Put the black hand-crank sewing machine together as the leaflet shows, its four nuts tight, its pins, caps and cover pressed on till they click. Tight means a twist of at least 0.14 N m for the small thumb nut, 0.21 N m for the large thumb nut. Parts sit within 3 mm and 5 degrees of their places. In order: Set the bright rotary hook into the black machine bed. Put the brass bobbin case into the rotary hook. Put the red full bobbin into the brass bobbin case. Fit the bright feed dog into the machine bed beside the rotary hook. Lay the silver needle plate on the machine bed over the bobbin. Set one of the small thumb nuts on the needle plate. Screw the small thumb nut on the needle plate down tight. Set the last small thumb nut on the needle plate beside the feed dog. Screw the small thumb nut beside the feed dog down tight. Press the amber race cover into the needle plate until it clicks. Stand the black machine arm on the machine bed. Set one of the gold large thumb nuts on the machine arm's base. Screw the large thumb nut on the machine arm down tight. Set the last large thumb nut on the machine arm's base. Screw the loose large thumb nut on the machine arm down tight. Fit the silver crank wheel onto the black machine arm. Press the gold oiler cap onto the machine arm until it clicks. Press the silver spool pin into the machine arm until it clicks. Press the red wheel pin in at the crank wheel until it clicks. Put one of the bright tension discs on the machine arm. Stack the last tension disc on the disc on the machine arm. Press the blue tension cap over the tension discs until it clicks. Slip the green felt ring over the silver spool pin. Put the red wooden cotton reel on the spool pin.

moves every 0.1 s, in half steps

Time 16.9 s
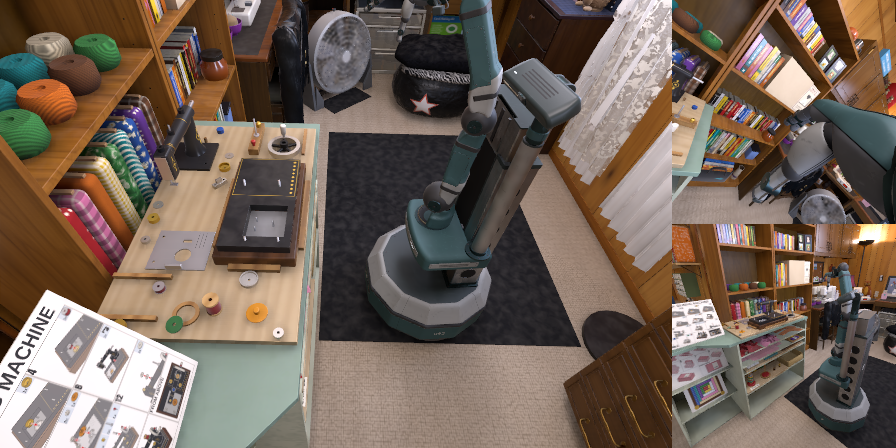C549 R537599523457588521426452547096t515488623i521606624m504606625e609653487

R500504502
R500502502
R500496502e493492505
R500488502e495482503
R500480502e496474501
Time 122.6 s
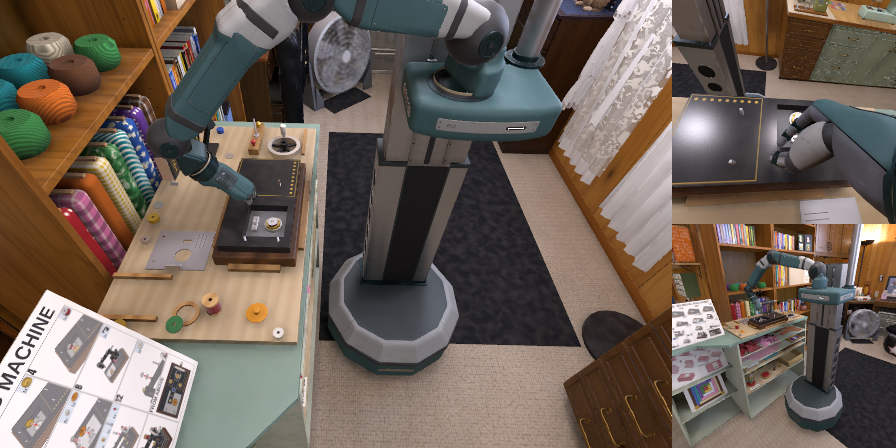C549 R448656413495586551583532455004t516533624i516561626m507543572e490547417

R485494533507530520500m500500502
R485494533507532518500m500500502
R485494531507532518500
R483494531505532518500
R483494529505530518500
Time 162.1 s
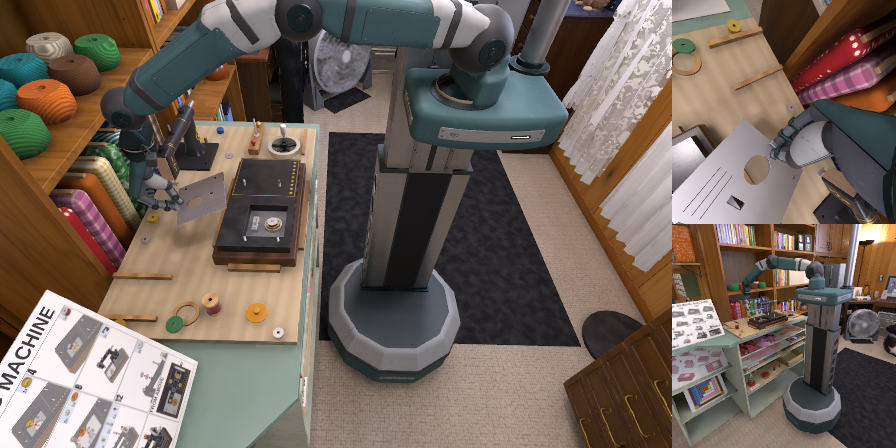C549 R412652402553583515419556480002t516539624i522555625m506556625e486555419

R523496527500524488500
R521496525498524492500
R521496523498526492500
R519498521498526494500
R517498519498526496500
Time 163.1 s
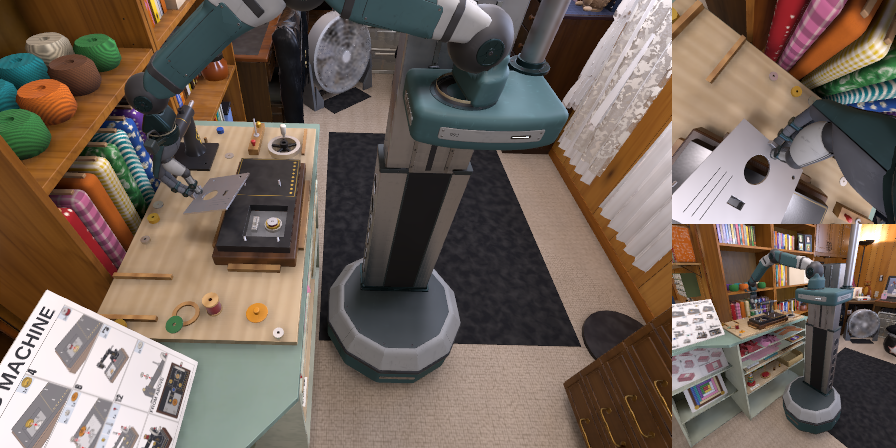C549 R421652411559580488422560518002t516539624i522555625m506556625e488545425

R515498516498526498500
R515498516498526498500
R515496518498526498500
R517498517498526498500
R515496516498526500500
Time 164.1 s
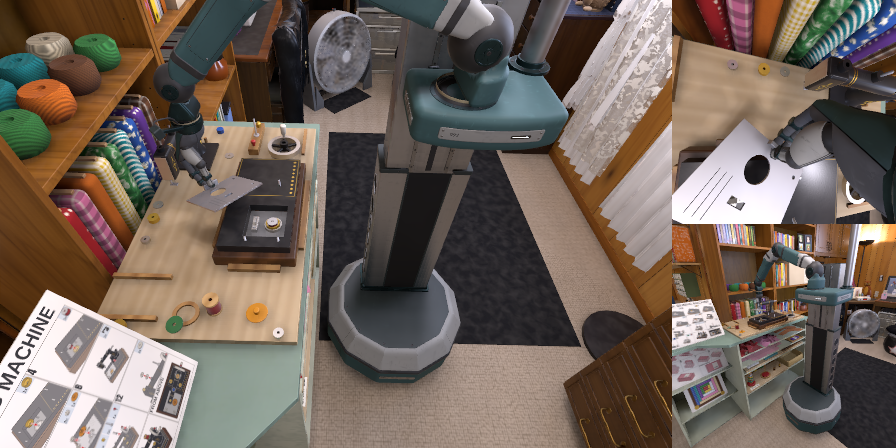C549 R428651417547580463438560550002t516539624i522555625m506556625e492535430

R515498516498526498500
R517498515498526498500
R517496515498526498500
R517496515498526500500
R515498518498526500500
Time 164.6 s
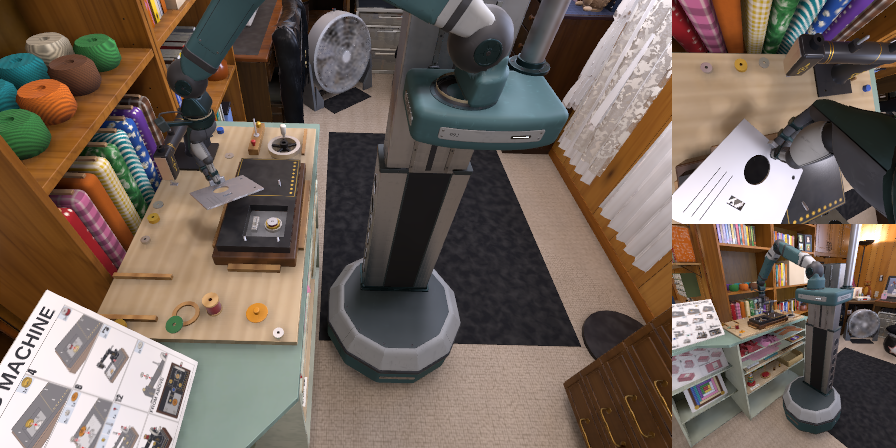C549 R431650420536580452453559565002t516539624i522555625m506556625e494531432

R517498515496526498500
R517498515496526498500
R517498515496526498500
R517498515496526500500m499487494
R517498515496526500500
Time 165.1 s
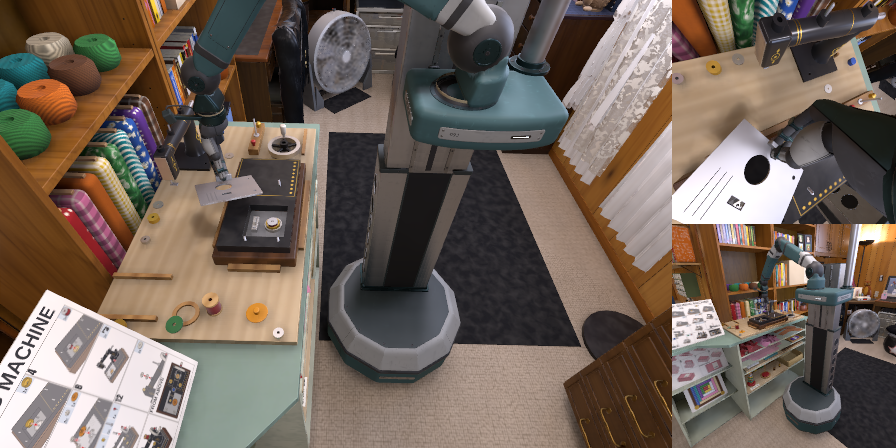C549 R435650423523580445469559574002t516539624i521555625m505556625e496527433

R517496515496526500500
R517498515496526498500m501488495
R517498515496526498500
R517498515496526500500
R517498515496526500500
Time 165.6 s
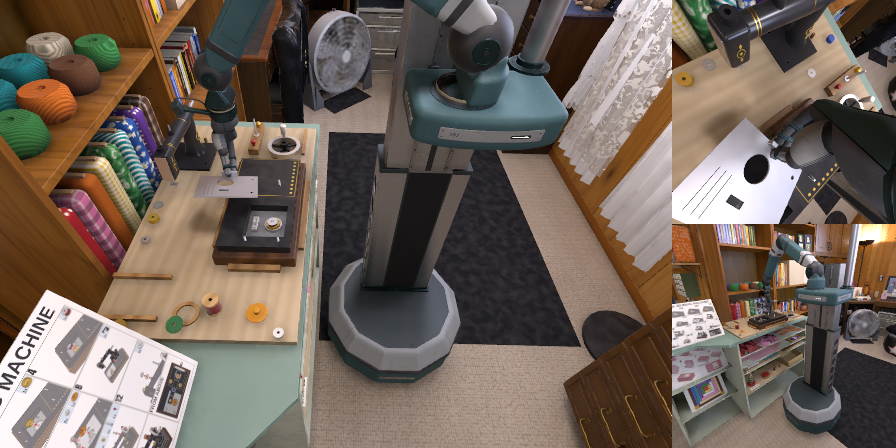C549 R438650426511580442486559579002t516539624i521555625m505556626e498524435

R517498515496526500500
R517498515496526500500
R517498515496526500500
R518498513496526500500
R516498513496526500500
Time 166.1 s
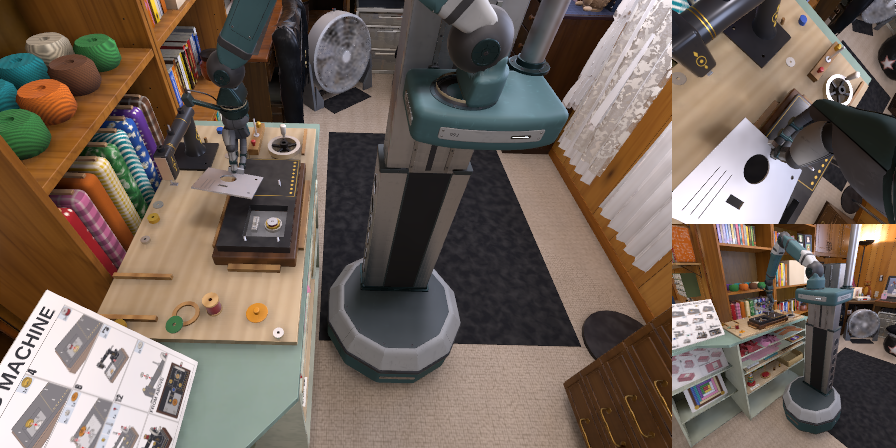C549 R442650429494580441507559580002t516539624i522555625m505556626e501521436

R516498513496526500500
R517498515496526500500m500487493
R519498515496526500500
R517498515496526500500
R516498513496526500500
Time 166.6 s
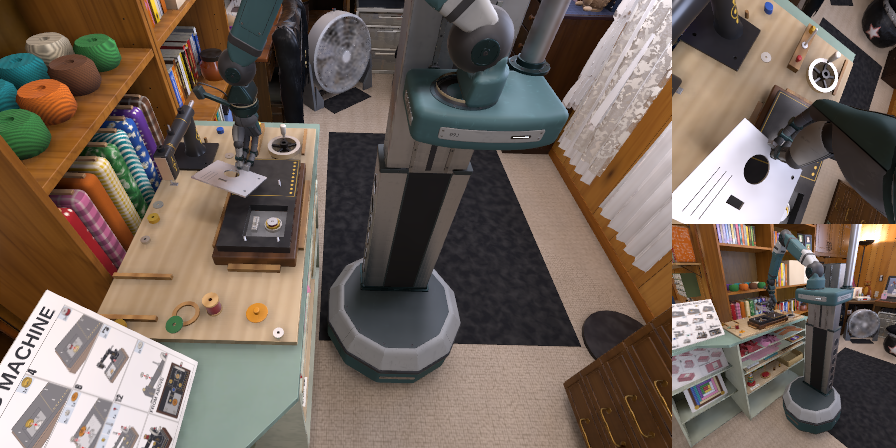C549 R446649433480580444526559576002t516539624i522555625m505556625e503518437

R516498513496528500500
R516498513496526500500
R510498510
hold
R500500502496500502500
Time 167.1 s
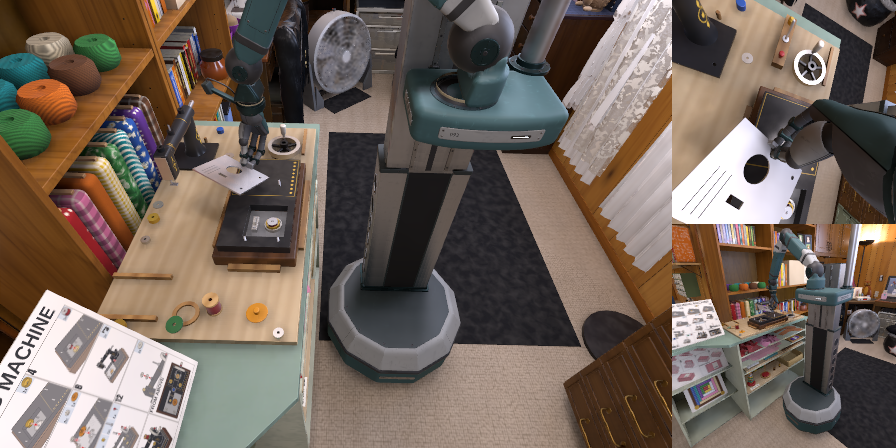C549 R448649435473580447536559572002t516539624i522555625m505556625e504517438

hold
hold
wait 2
R500498502
R502498498
R502500494
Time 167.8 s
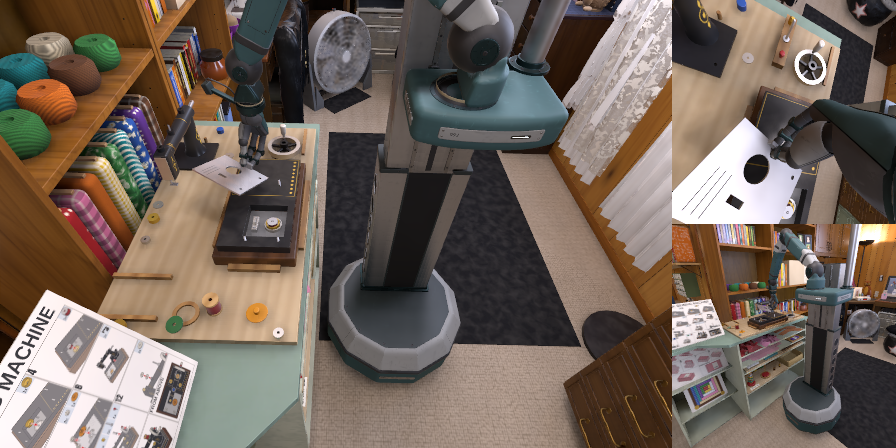C549 R448649434472580447536560572002t516539624i522555625m505556625e504516438

hold
R500500500
hold
hold
R502500504496502502500
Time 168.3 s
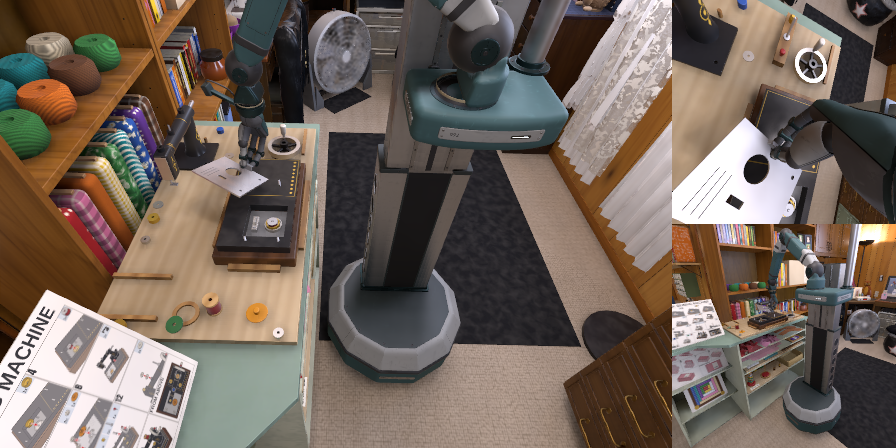C549 R448649433473580447536560572002t516539624i522555625m505556625e504517437

R508498508496512502500
R514498512496522500500
R518498513496526500500
R516498513496526500500
R516498513496526502500
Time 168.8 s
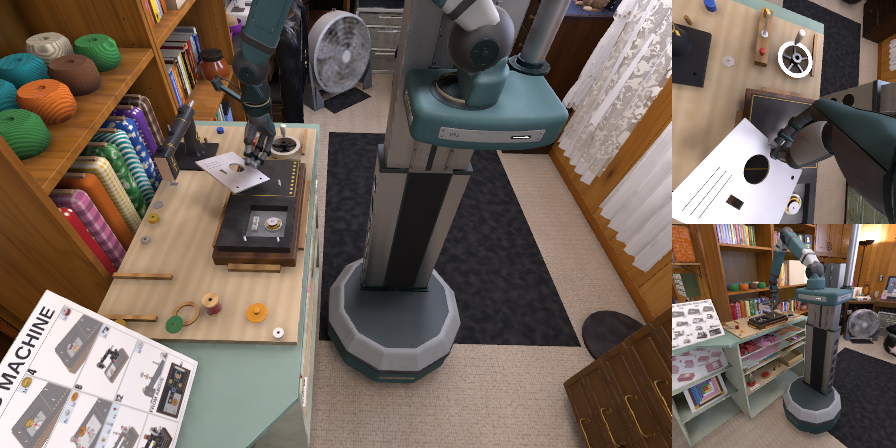C549 R451649436463580454549560563002t516539624i522555625m505556625e506515438

R516498513496526502500
R516498513496526500500
R516498513496526500500
R516498513496526500500
R518498513496526500500
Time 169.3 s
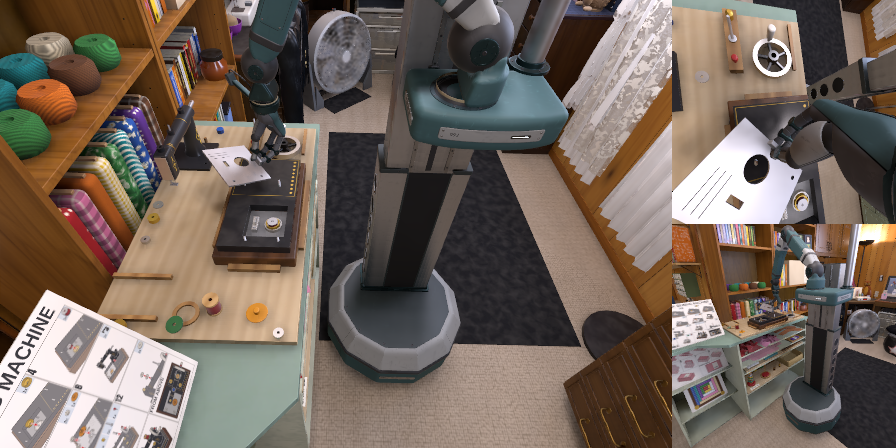C549 R455649439453580464563559550002t516539624i522555625m505556625e507513439

R519498515496526500500
R519498515496526500500
R521498517496526498500
R521498517496526498500
R521496519496526496500
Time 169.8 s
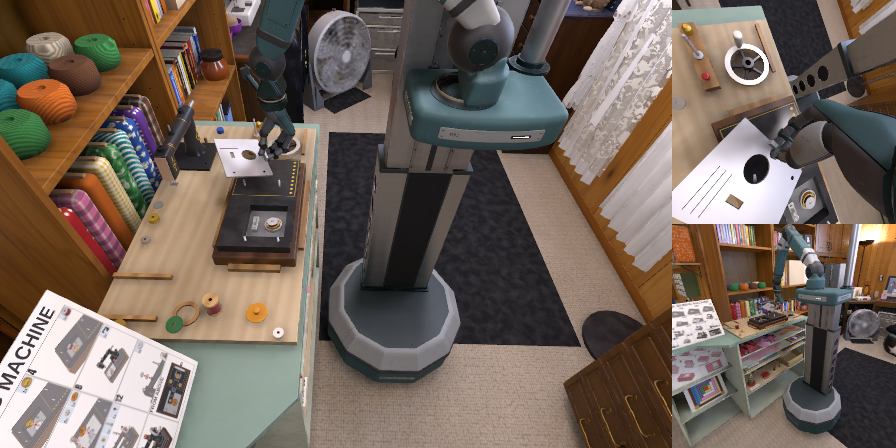C549 R459648443447581476574558533002t516539624i522555625m505556625e509512440

R523496519496526494500
R525496521498526492500
R527498523498524490500
R527496525498522490500
R529496525498522488500
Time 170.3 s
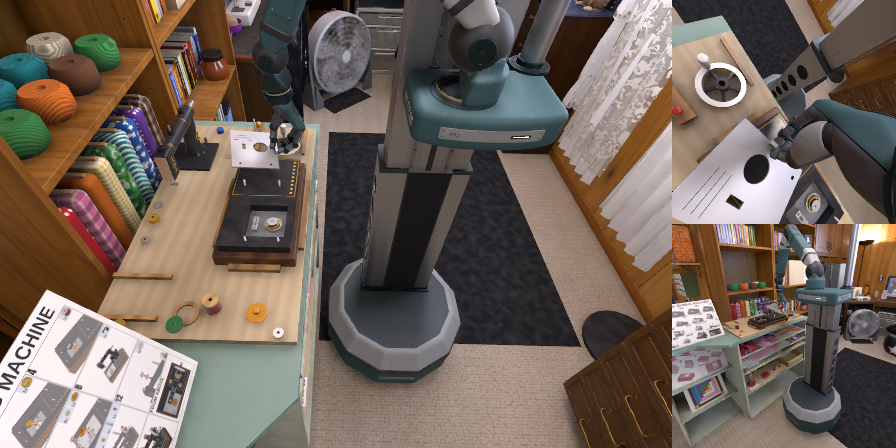C549 R465648448450586486584552517002t516539624i522555625m505556625e510511443

R531494527495520484500
R531494529495518482500
R531496531495514480500
R531496531493512480500
R529496527493510482500
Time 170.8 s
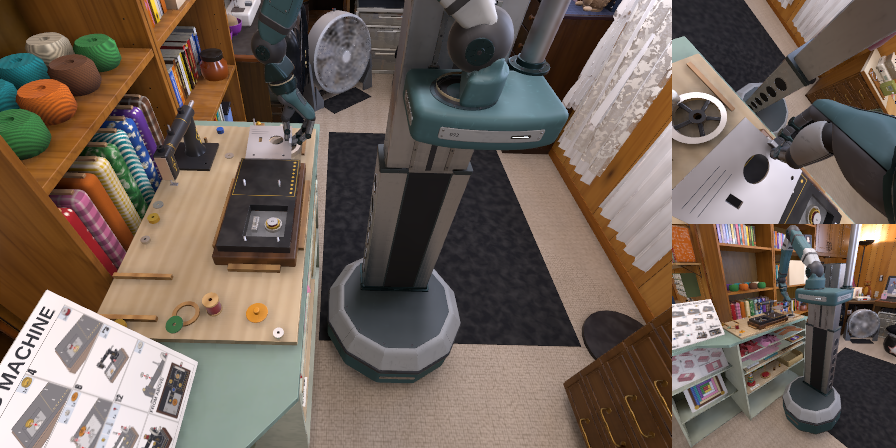C549 R475646457466593490594534501002t516539624i522555625m505556625e510512448

R521496523496510486500
R512498514
hold
R502500504
hold
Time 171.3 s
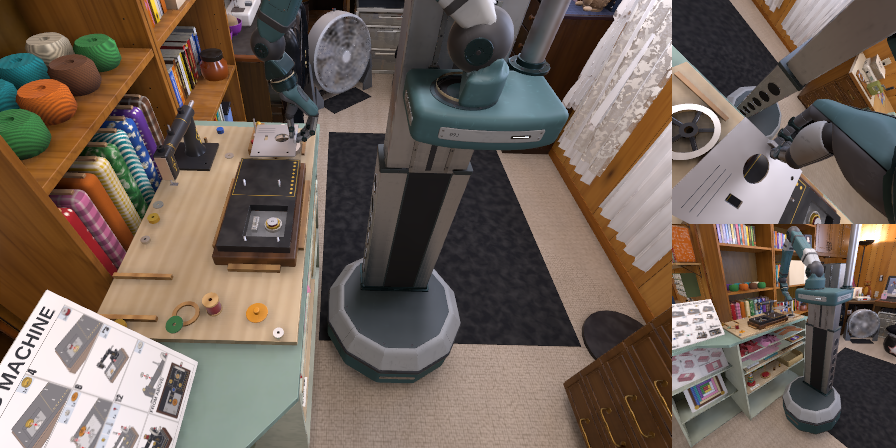C549 R477646459471595489596529498002t516539624i522555625m505556625e510513450

hold
hold
R500500506
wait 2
R502500506
hold
Rt504538478i498477488
B503500500
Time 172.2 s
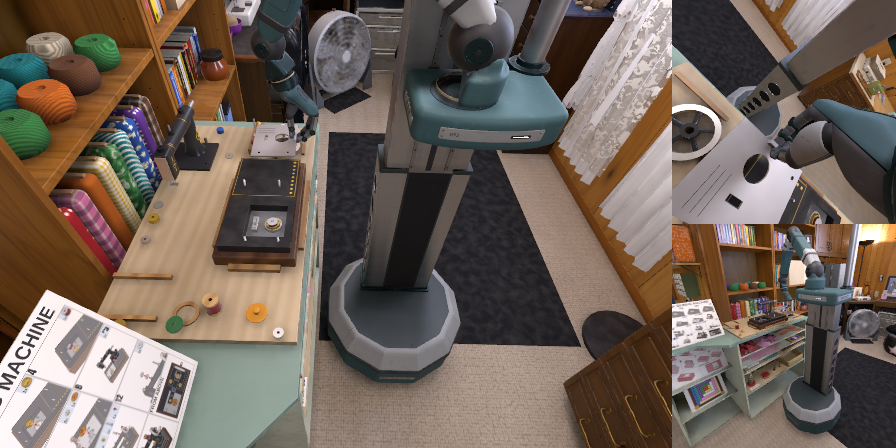C549 R477646459470595489596530498002t516539624i521555625m505556625e510513450

B512500500
B525500500
B539500500
B550500500
B558500500
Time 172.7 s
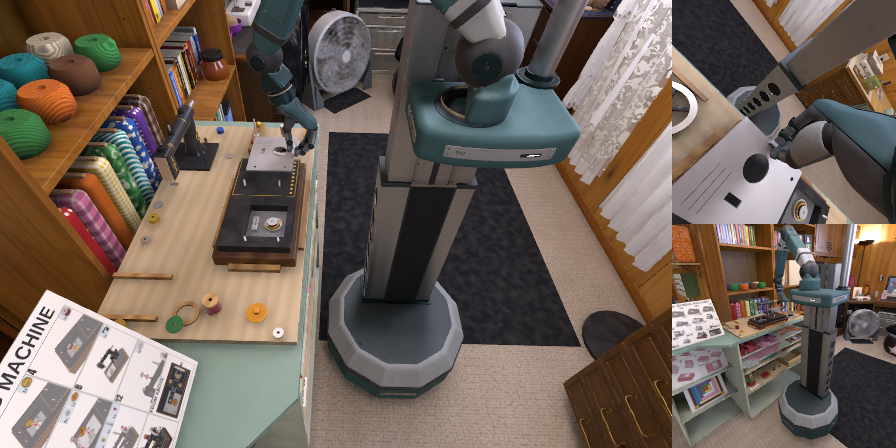C549 R477646441470595489596529498002t516539624i521555625m505556625e509513436

B563500500
B565500500
B563500500
B559500500
B552500500
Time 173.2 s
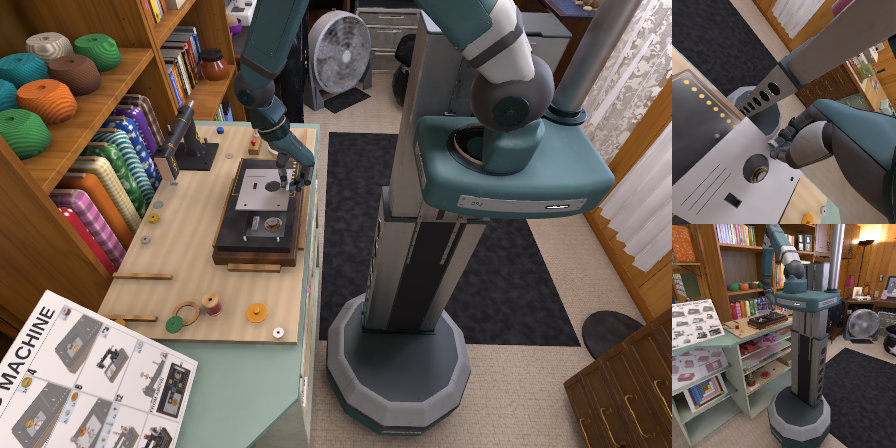C549 R476646411470595490596530498002t516539624i521555625m505556625e508513403

B542500500
B530500500
B516500500
hold
hold
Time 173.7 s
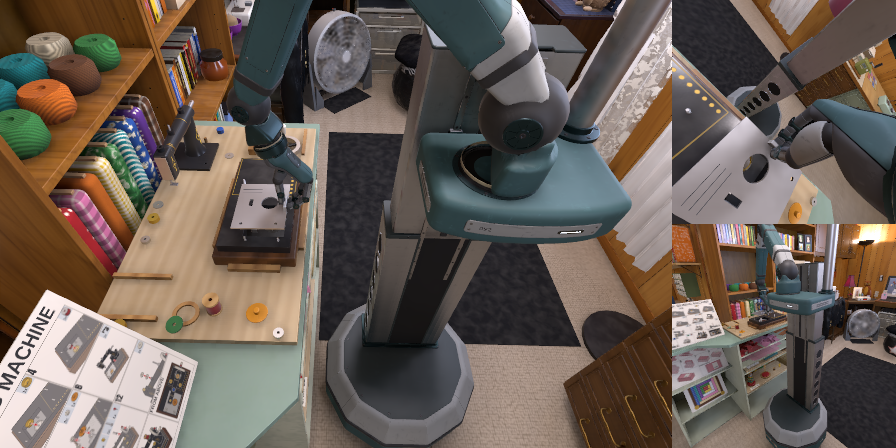C549 R475647398470595489596530498002t516539624i521555625m505556625e508513389

hold
hold
hold
hold
hold
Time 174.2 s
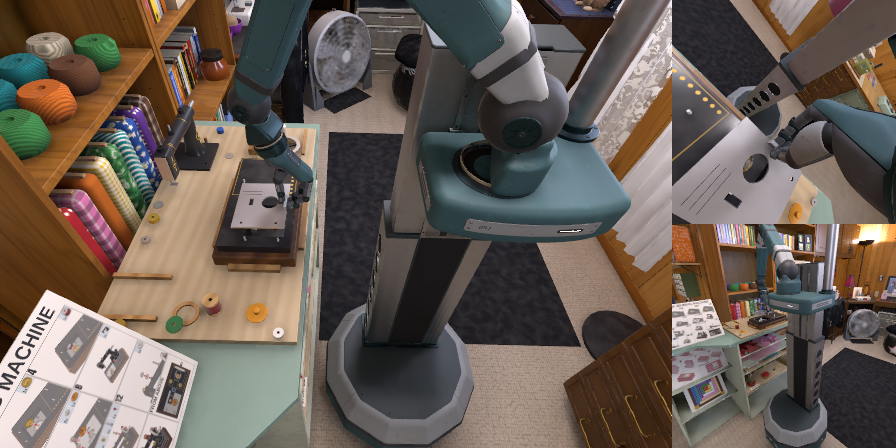C549 R475646398470595489596530498002t516539624i521555625m505556625e508513390

R502514504502506502500
R502528502504512502500
R502534502504510502500
R502528504502506502500t503538478
R502516504
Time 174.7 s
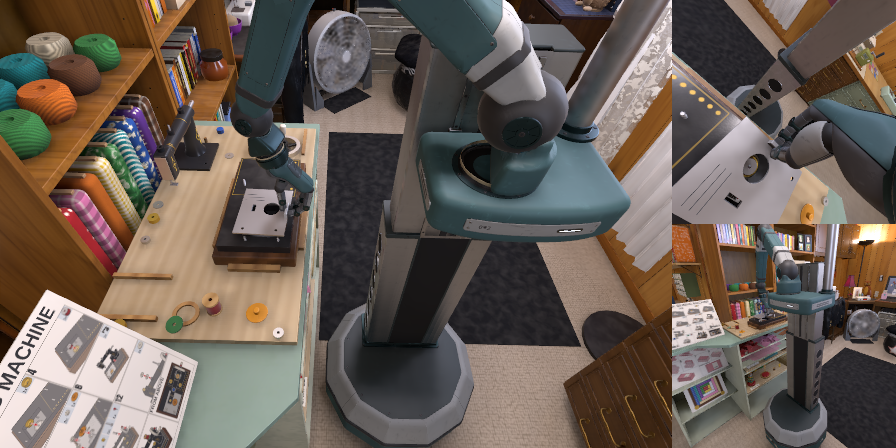C549 R476653398470595494595530492002t516539624i521555625m505556625e505517390

R502504504
hold
hold
hold
hold
hold
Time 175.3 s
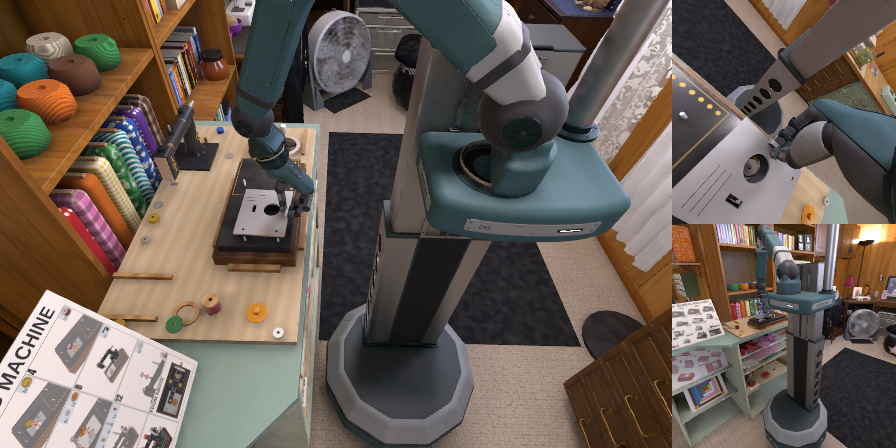C549 R476653398470595494595530492002t516539624i521555625m505556625e504517390

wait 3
R500502504500498502500
R500504504498496502500
R498506504498496502500
R498506504498496502500
R498508502498494504500
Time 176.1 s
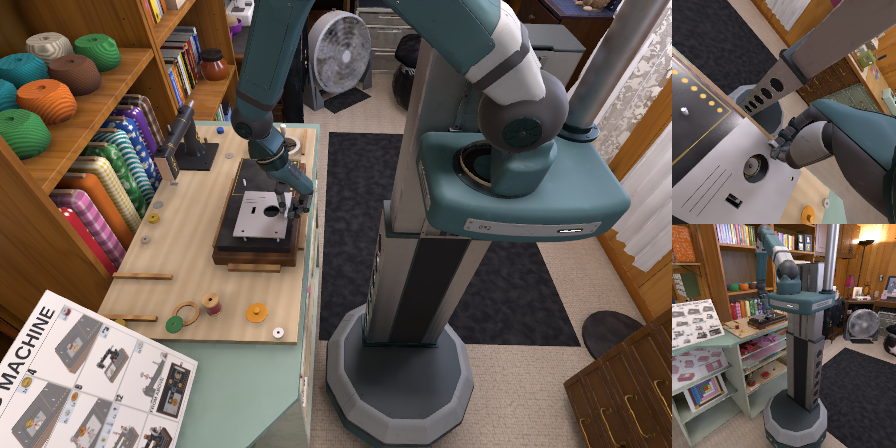C549 R475655398470595492595530495002t516539624i521555625m505556625e503518391

R500510502
hold
hold
hold
hold
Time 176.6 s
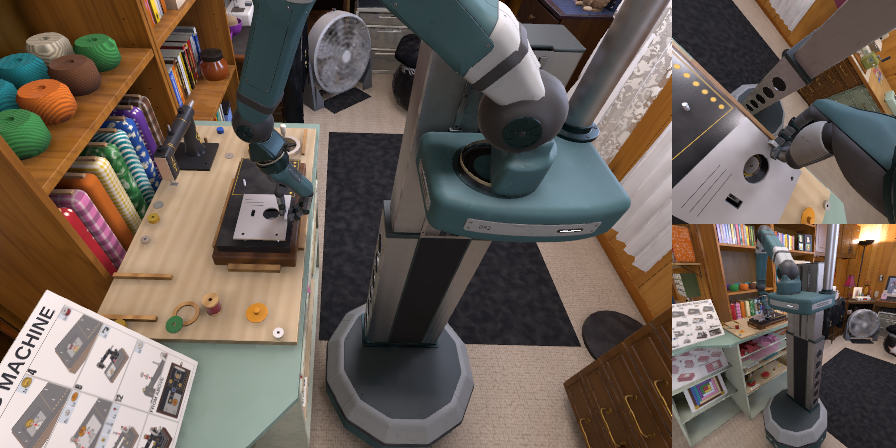C549 R475656398469595491595531496002t516539624i521555625m505556625e503519391

hold
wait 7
R502500502
R502502502
R502504502
R502504504500502502500
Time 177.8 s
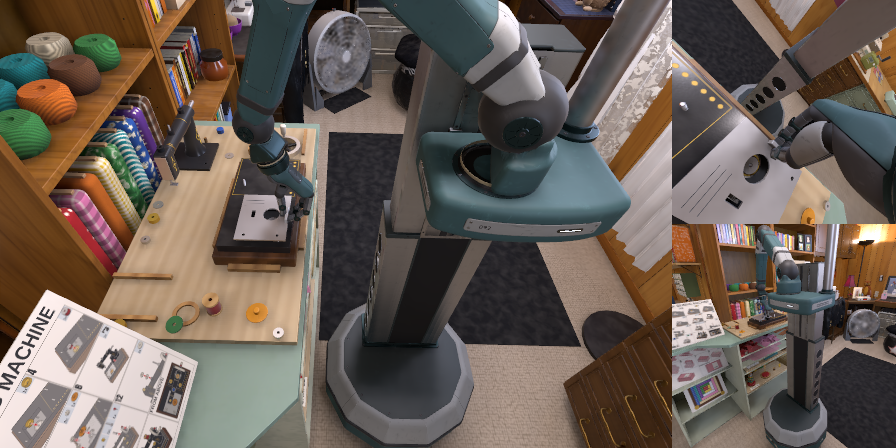C549 R475656397469595491595531497002t516539624i521555625m505556625e503519391

R502504504
R502504504
R502504504
R500504504
R500506504
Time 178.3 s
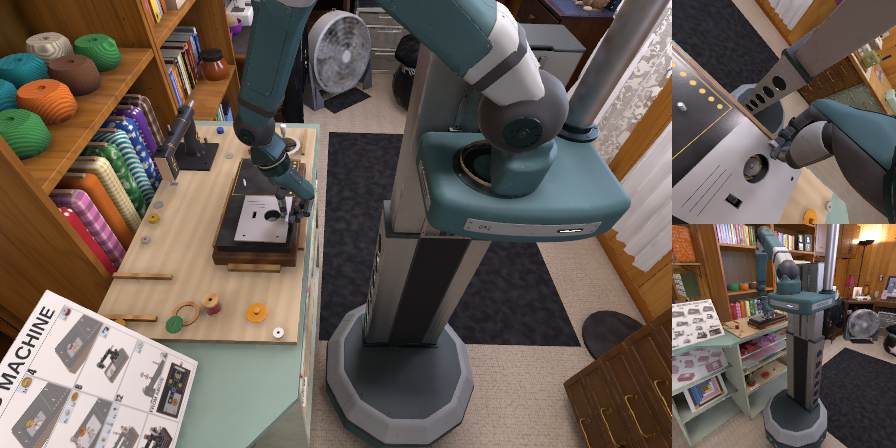C549 R475658397469595492595531496002t516539624i521555625m505556625e502520391

R500508504
R502508504
R502510504
R502512502
R500512502
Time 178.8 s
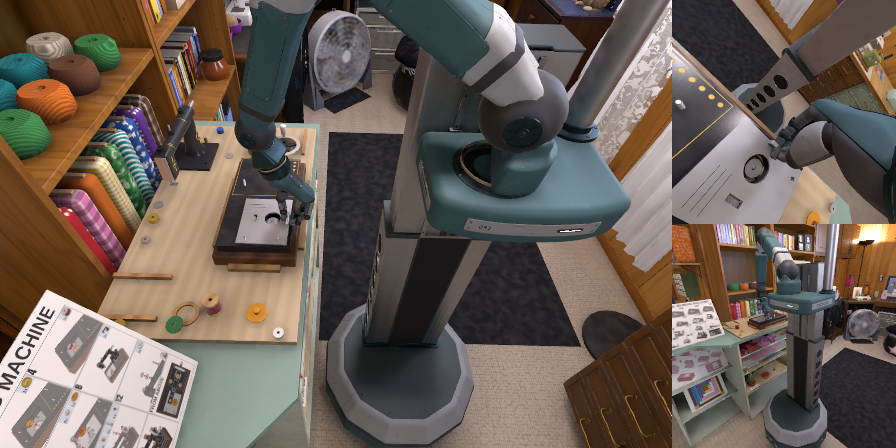C549 R476660397469595492595531496001t516539624i521555625m505556625e501522391

R500508504
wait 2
R500502502500500502500
R498502502
hold
R498502504
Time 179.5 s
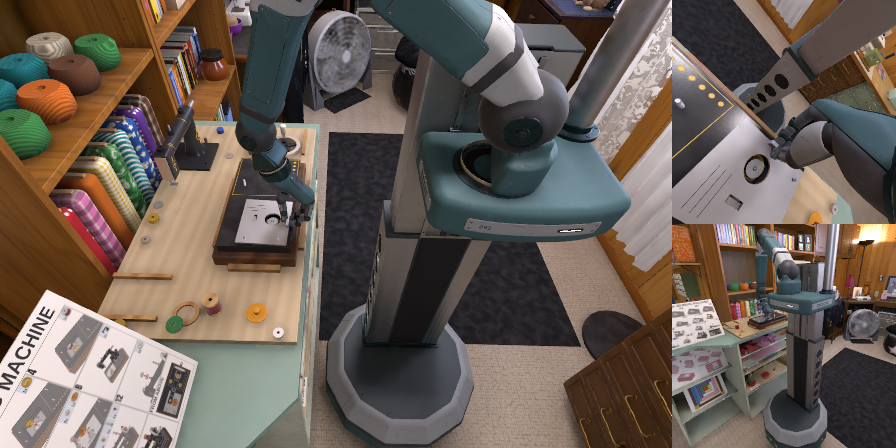C549 R476661398469595492595531496001t516539624i521555625m505556625e500523391

R498502504500498502500
hold
hold
R498502504500498502500
hold
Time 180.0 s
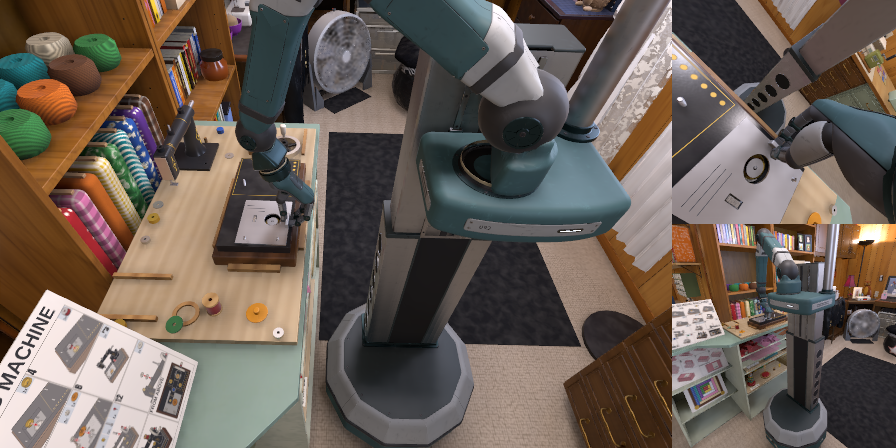C549 R475661398468594491595531497001t516539624i521555625m505556625e500523392

hold
hold
R498502504500498502500
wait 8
R500500502500500502500
hold
hold
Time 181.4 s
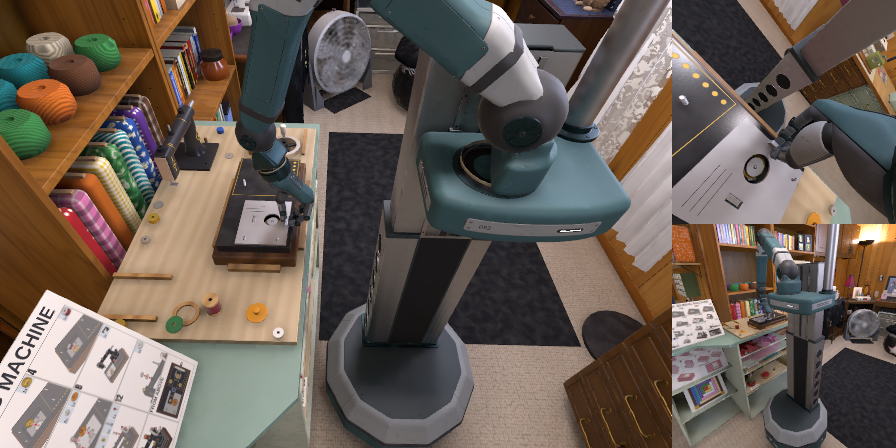C549 R475661398468594491595532498001t516539624i521555625m505556625e500523391

hold
R500500502
hold
Rt502538478
hold
R500502502500500500500t501530485i499483492m500490495
Rt500511497i500494498m500497499
Rt500499500i501501500m500501500
Rt500497500i501503500m500503500
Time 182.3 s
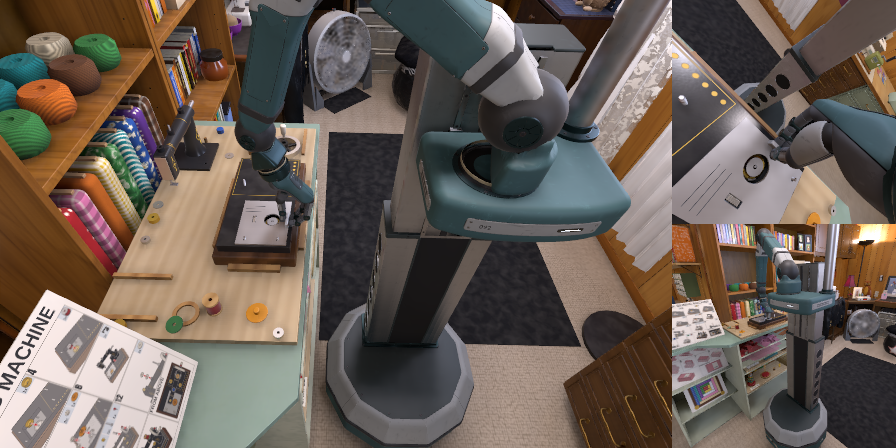C549 R475661398469594491595531498005t516537625i521557625m505557625e500523391

Rt500496500i500504500m500505500
hold
Rt500498500m500502500
Ri500502500
Rm500499500
Ri500503500
R500500502
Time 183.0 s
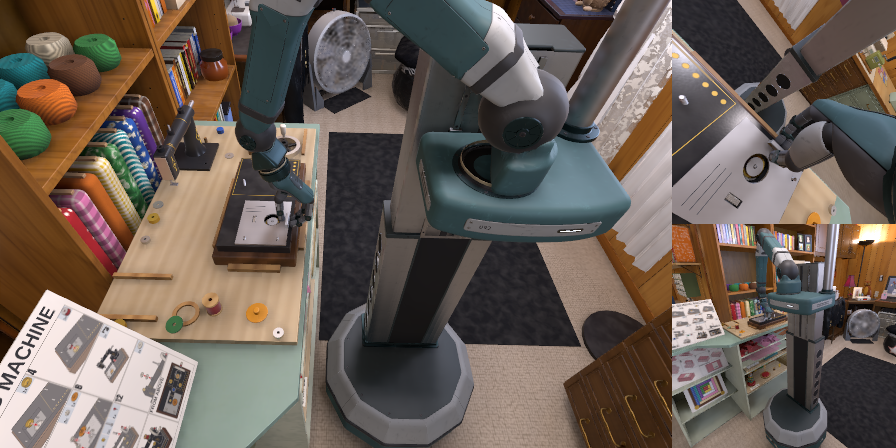C549 R475661398468594491595532498011t516534625i520560624m505560625e500523391

R500490504i501502501
R500474504t500499500
R500456504500502500500i501498501m499501500
R500444502i500498500
R500444502i500499500
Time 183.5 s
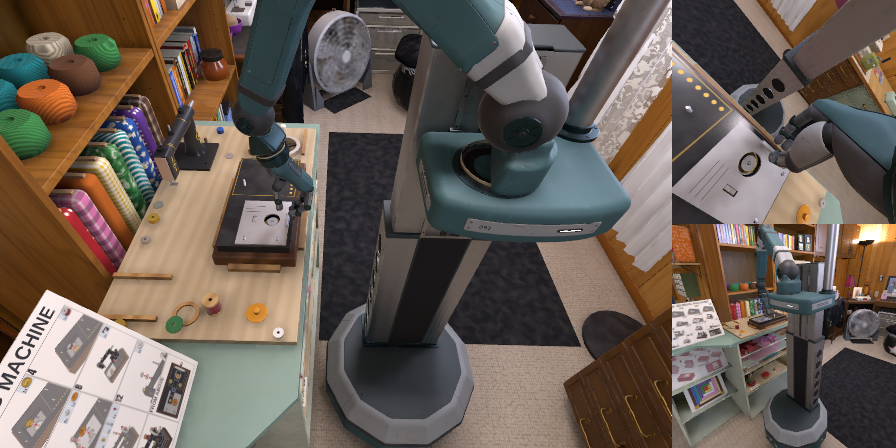C549 R475651398468594491595532497012t516533625i521560625m505561625e505516390

R500452502t499500500
R500472502
hold
hold
hold
